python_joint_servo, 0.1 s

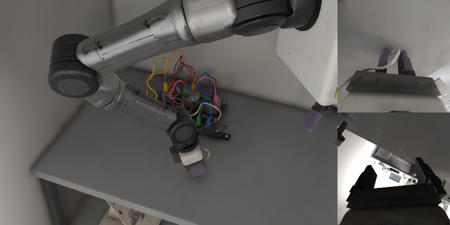R joints -31 5 -15 124 41 -103 33, 126 -67 983, -36 61 -71, -31 -79 -52, 94. L joints 44 55 -118 109 31 -31 -9, 212 248 873, -3 -30 -95, -100 8 0, 26. Torso joints 680. Base. Camera -582 568 1827, 71 -22 -66, -29 -96 0
right.servo_j([-0.545, 0.083, -0.254, 2.161, 0.710, -1.793, 0.568])
right.gripper.move(0.094)
left.servo_j([0.773, 0.952, -2.067, 1.898, 0.535, -0.536, -0.159])
left.gripper.move(0.026)
torso.move(0.680)
base.move(0.000, 0.000, 0.000)

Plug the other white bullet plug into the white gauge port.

left.servo_j([0.771, 0.947, -2.066, 1.890, 0.535, -0.533, -0.160])
left.gripper.move(0.023)
